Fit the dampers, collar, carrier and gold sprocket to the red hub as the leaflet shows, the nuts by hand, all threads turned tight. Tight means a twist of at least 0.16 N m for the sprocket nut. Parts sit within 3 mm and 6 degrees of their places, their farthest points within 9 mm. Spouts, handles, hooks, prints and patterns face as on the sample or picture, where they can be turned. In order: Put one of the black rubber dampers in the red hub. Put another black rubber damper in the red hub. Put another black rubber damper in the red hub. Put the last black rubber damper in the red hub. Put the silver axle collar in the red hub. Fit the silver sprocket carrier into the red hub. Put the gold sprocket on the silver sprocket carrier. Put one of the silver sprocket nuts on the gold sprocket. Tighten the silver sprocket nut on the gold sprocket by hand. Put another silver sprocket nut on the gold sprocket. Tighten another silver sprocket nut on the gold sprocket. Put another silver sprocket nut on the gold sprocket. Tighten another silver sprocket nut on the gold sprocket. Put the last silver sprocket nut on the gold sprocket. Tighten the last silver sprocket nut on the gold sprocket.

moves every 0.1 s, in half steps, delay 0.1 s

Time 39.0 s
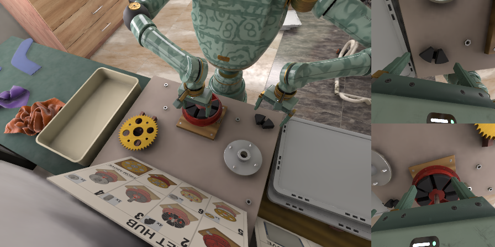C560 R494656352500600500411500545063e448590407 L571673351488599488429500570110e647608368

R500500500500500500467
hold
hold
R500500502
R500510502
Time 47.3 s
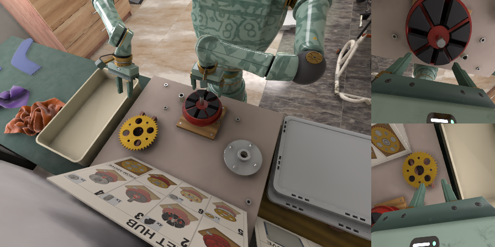C560 R423645369478590463414500551041e410585457 L507655374500600501409500541072e574602348

L502500500500500500460
L500500500500500502467
hold
L502498500500500500500
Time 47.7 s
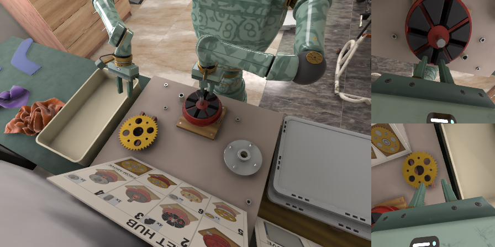C560 R423645369478590463414500551041e410585457 L507656374499600500409499541029e574602348

L502500500
L500510500
L500522502
L502526502
L502526502
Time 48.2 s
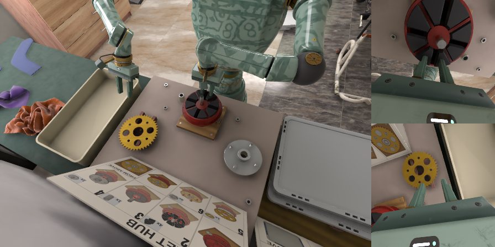C560 R423645369478590463414500551041e410585457 L507658374499600500409499541030e575604349

L500530502
L502530502
L502530502
hold
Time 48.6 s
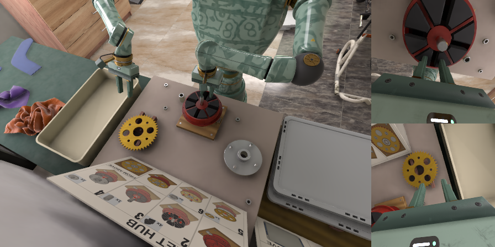C560 R424644370478590463414500551041e410585457 L507660374500600500409500541030e574604349

hold
hold
R508484502500494500500 L502510502
R523472507500484500500 L502492500
R555490519502464498500 L502472500500500502500
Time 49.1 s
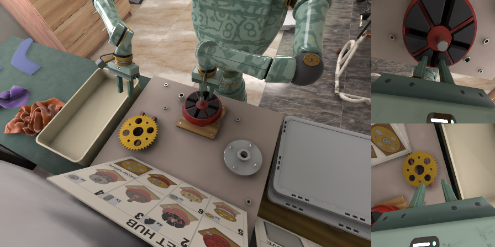C560 R425643370479590462412500548041e410584458 L507660374500600500409500541030e574604349

R586516531504442499500 L502448498497500504500
R597530535506428499500 L507426485493500503500
R599534538506422499500 L517414467491500504531
R599534536506418499500 L531428435489500506500
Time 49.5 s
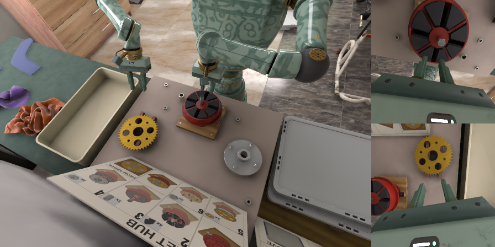C560 R442646376497592460400499506041e409587461 L508647372498600497409500541029e577594347

R597532537508418502500 L547454405487500506500
R597532537507418504500e505500474 L554476390484500507500
R594534539506420501500 L557492387482500507500
R586544537506422503500 L557498387482500507500
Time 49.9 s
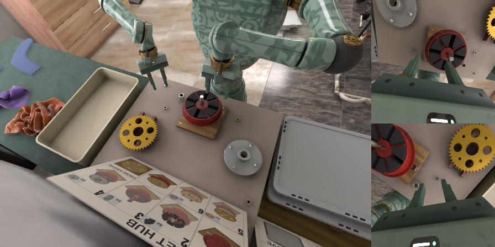C560 R463653384517594470415499447041e410588456 L518639351493599486409499541060e595589345

R573556535506426503500 L554500388482500507500
R550562524504440503500 L554502388482500507500
R526562513502454502500 L555510386482500507500
R509548506502472502500 L551530396482500507500
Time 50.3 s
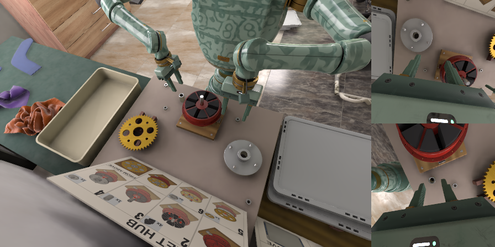C560 R476665390527595484451499413041e413592447 L531639327488596474409499541060e610590346

R502532502502488500500 L544554409484500507500
R500516502500496500500 L532580433486500508500
L518592461487500506500
R500500502 L507590483489500506500
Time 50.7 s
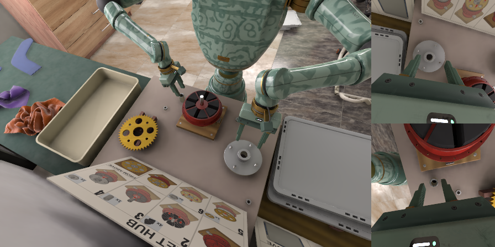C560 R477671391528595487459500409041e414595446 L539652309483592464409499542060e618599349

L501574496491500504500
L500554502
L498534502498500502500
L498518502
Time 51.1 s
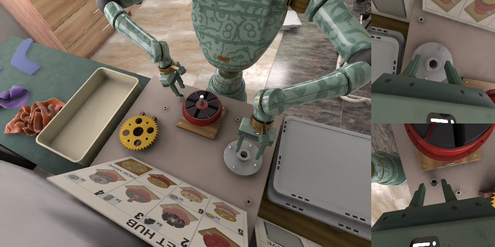C560 R477671391528595487459500409041e414595446 L540666307481590460409500542060e618606350

hold
hold
hold
hold
R502514498
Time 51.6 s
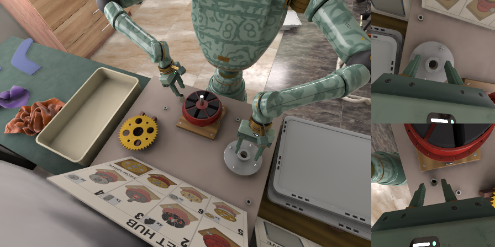C560 R477671391528595487459500409041e414595446 L540668307481589459409500542060e618606350

R505526497
R504530499
R502528500
R502526500
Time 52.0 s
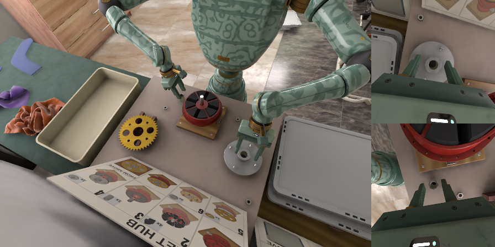C560 R478677390528595487459500409041e415598444 L540668307481589459409500542060e618606350

R502524500
R500522500
R500518502
R500510502
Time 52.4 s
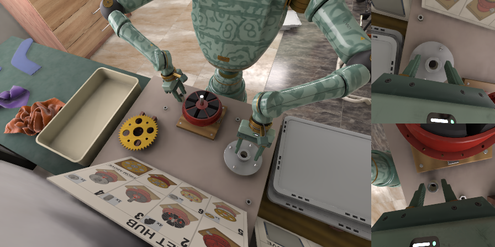C560 R478682390528595487459500409041e415601444 L540668307481589459409500542060e618606350

hold
hold
R500498500500500500460
Re501492496
hold
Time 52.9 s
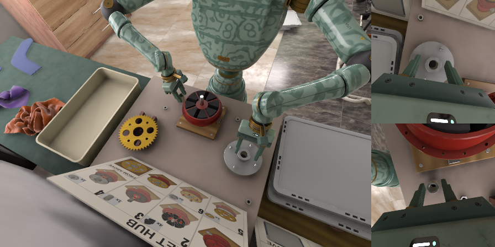C560 R478682390528595487459500409025e415600443 L540668307481589459409500542060e618606350

hold
hold
hold
R500480502
R500456502500504500500
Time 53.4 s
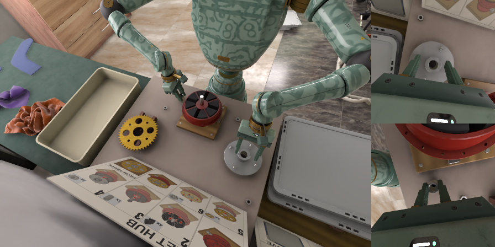C560 R478681390528595487459500409025e415599443 L540668307481589459409500542060e618606350

R500430500500512500500
R500408498500520500500
R503394496502526500500
R508388491502532500500
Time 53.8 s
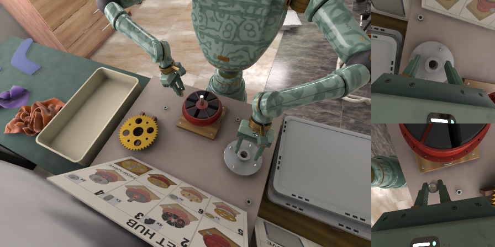C560 R478662390526595484447500415025e413591447 L540668307481589459409500542060e618606350

R521394476500534500500
R537402458500536500500e523448458
R552426441500536500500e540456430
R565444429500536500500e551466418
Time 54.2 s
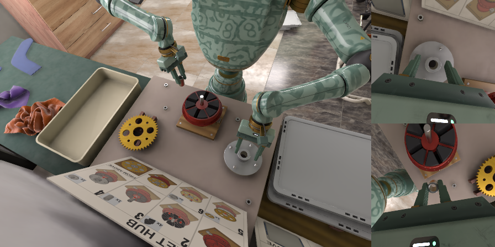C560 R485642381520595478426500433025e418580438 L540668307481589459409500541060e618606350

R568460426500532500500e562478414
R562470431498526500500e564480425
R552486443498520500500
R539500459498514500500
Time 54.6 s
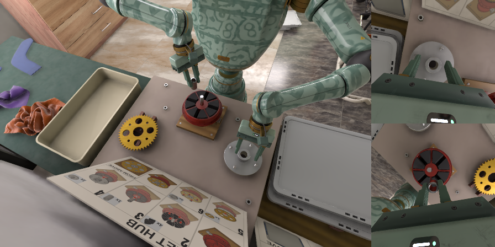C560 R497636368515596475415499448025e431576422 L540668307481589459409500541060e618606350

R521514476498508500500
R506520491498504500500
R500514500
hold
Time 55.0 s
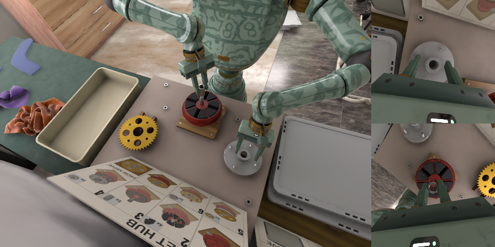C560 R500639363514595473412499453025e434578419 L540668307481589459409500542060e618606350

hold
hold
R502502502
R502506502
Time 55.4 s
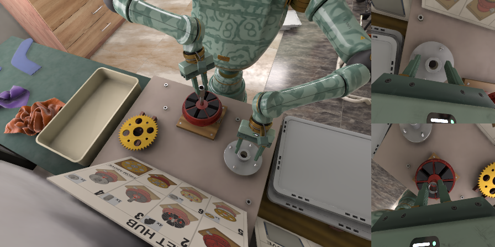C560 R500639363514595473412499453025e434578419 L540668307481589459409500541060e618606350

R502508502500500498500
R502510502
R500510500
R500510500
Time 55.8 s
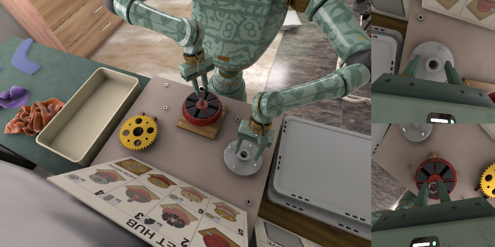C560 R501642363515595473412500453025e434580418 L540668307481589459409500541060e618606350

R500510502
R500510502
R500510502
R502510500
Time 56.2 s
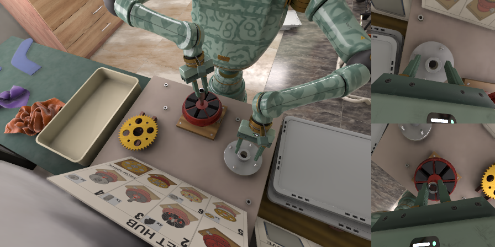C560 R501644363514595473412500453025e434581418 L540668307481589459409500541060e618606350

R502510500
R500508502
R500508502
R500510502
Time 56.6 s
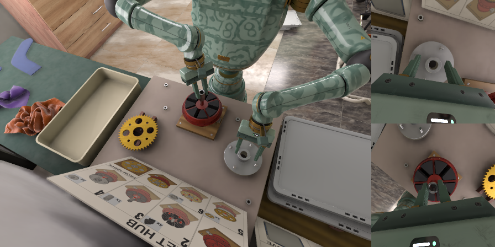C560 R501647363514595473412500453025e434582418 L540668307481589459409500541060e618606350

R502510500
R502510500
R500510502
R500510502
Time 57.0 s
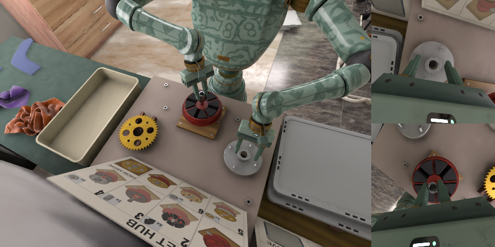C560 R501649363514595473412500453025e434584418 L540668307481589459409500542060e618606350

R500510502
R500510500
R500510500
R502508500
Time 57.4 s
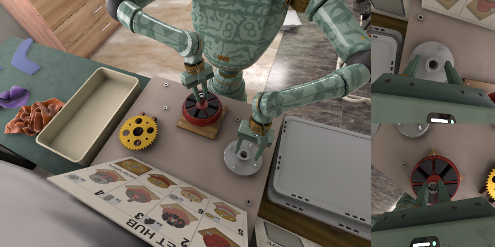C560 R501652363514595473412500453025e434585418 L540668307481589459409500542060e618606350

R502508502
R500510502
R500510502
R500510500
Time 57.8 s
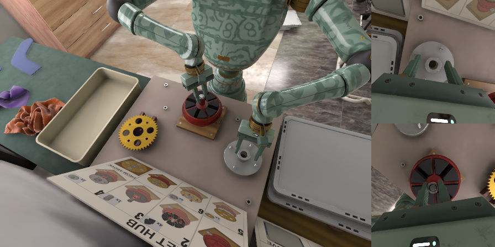C560 R501654363514595473412500453025e434587417 L540668307481589459409500542060e618606350

R500510500
R500510502
R502508502
R502506502
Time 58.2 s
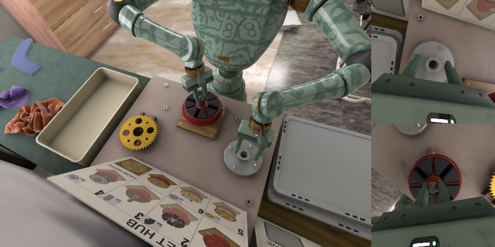C560 R501655363514595473412499453025e434588417 L540668307481589459409500542060e618606350

hold
hold
R500500500500500500500
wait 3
R500500500500500500516
hold
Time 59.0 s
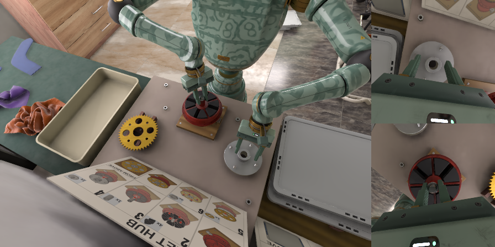C560 R501655363514595473412500453025e434588417 L540668307481589459409500542060e618606350

hold
hold
R502498502
R502486502 L499506506
R500468502500500500540 L496518509498500500500
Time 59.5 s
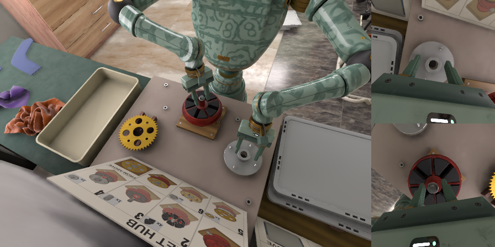C560 R501655363514595473412500453041e434587417 L540668307481589459409500541060e618606350

R484444499502502500540 L496526511
R463422493506506501540 L496528507
R432430483508510502519 L497526504
R401458474509514504500 L500526502
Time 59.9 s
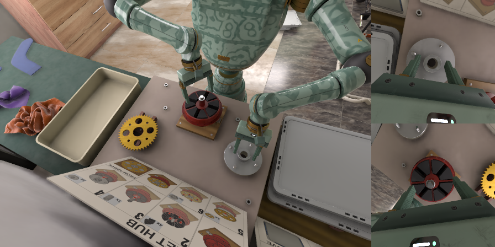C560 R495642362513596475411500455099e431579421 L539674309481589459409500542060e616610351

R384486469511516504500 L500524500
R378496468511516504500 L500522500500500500460
R378498468511516504500 L500514500500500500460
R378500470511516504500 L502504502500500500460
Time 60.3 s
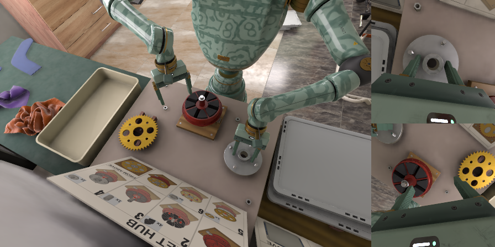C560 R467639354508598483405502467099e427577426 L539679309481589458409500541046e616612351

R378504468511516504500 L502504502500500500490
R378508468511518504500 L500504500500500500490
R388528470511518504500 L500504500500500500490
R398556472513516507500
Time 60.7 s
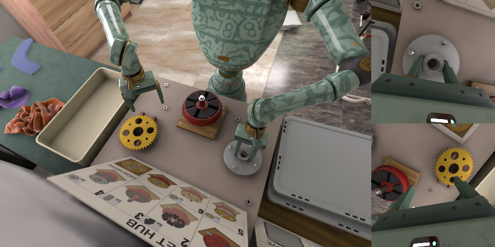C560 R444640348505599490402502478099e429579424 L539679309481589458409500541046e616612351

R423584479511514506500
R452602486509514506500
R478600496507512504500
R494586499506510503500
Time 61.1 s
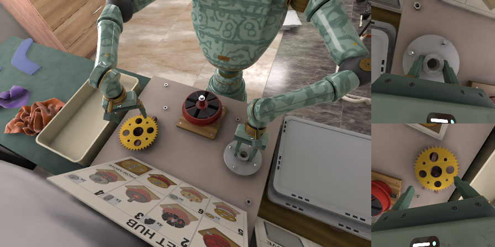C560 R429661345501600499401501490099e436591416 L539679309481589458409500541046e616612351

R500566500504506503500
R502544500
R502524500
R502508500500500502500
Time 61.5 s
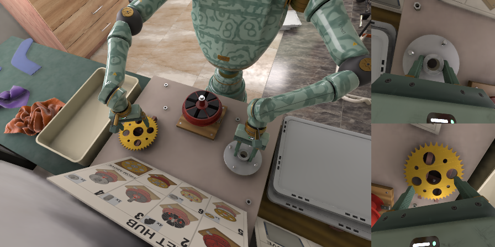C560 R429671345500600501400500493099e439598414 L539679309481589458409500541046e616612351

hold
R500500500
hold
hold
L502492500
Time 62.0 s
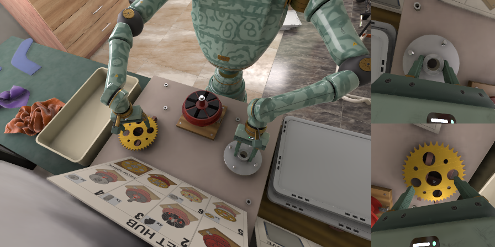C560 R429672345500600501400500493099e439598414 L539679309481589458409500541046e616612351

L502470500
L500436500500504500500
L500406502500510500500
L498386502500514500500
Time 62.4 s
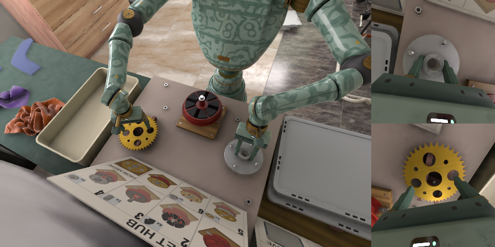C560 R429672345500600501400500493099e439598414 L539670309481589459410500543046e618606350

L497378504500518500500
L489376514500520500500
L480382531498520500500
L463402552498520500500
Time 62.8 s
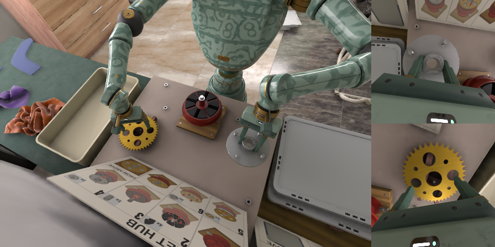C560 R429672345500600501400500493099e439598414 L537645311475589462416500555046e620594349

L445426575500522502500e469460490
L433456591500522500500
L427478600500524500500
L427492604500522500500
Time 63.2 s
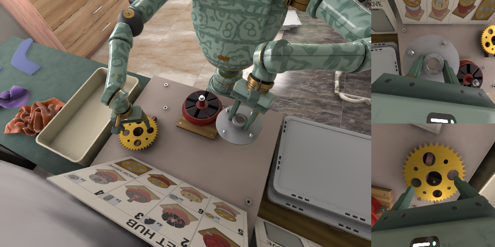C560 R429672345500600501400500493099e439598414 L525632327470589466426500567046e612589347

L427494604500522502500
L432496599500520502500
L437496594502516500500
L443498583502514500500
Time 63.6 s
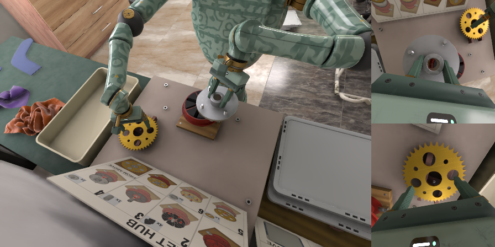C560 R429672345500600501400500493099e439598414 L508632351464589472438500579046e596588345

L452500566500512500500
L469506545500508502500
L485512524500504502500
R502498500 L496522511
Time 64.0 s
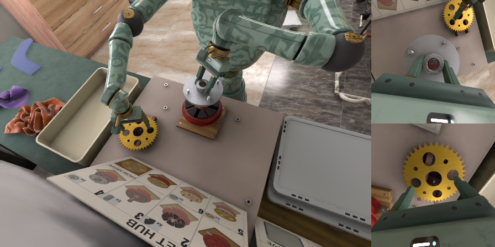C560 R429672345500600501400500493099e439598414 L500634361462589474443500582046e586589345

L499528504
L502532500
L502534500
L502530500
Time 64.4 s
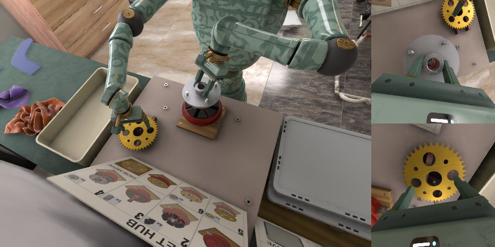C560 R429672345500600501400500493099e439598414 L500641361462589474443500582046e586593345

L502522502
L502512502
hold
hold
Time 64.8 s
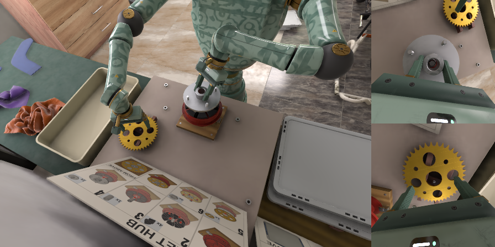C560 R429672345500600501400500493099e439598414 L500645361462589474443500582046e586595346

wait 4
L502496502
hold
hold
hold
L502498500500498500500
L502500498500492500500
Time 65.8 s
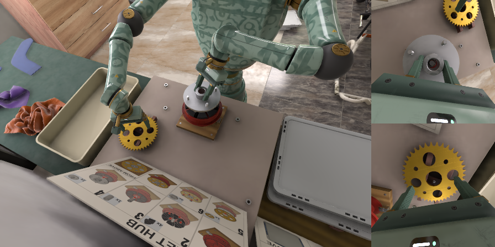C560 R429672345500600501400500493099e439598414 L500645361463589474443500582046e586595346

L500504498500492500500
L500508500
L502508502
L502508502
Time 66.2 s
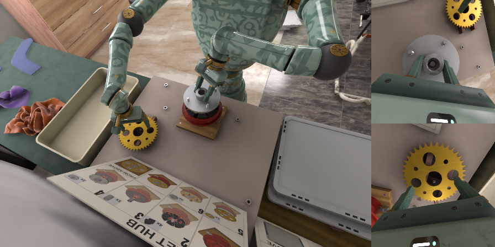C560 R429672345500600501400500493099e439598414 L500646361464589473440500580046e585596346

L502508502
L500508502
L500508502
L502508502
